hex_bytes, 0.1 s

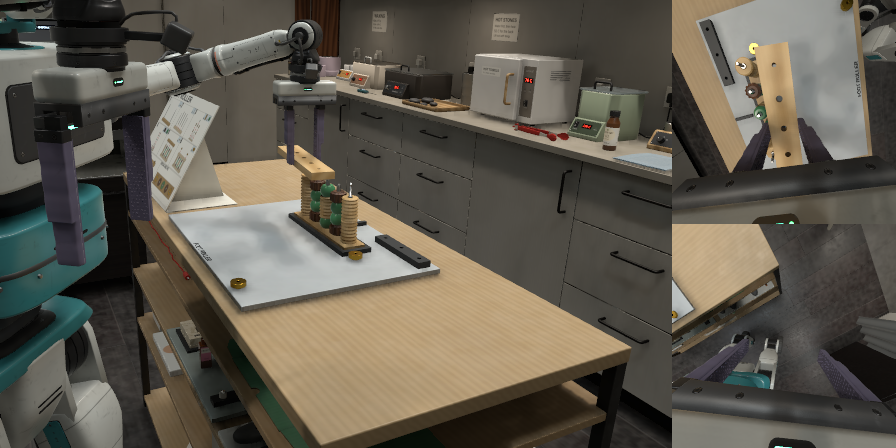R -231 219 607, 0 100 0, -18 0 -98, 128. L -62 302 1330, 0 100 0, -94 0 -34, 50. Base. Camera 493, 1 32 95, 100 -3 0

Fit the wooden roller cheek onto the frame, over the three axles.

8008008008008008000008527DE7FB7FF800789B08800800800
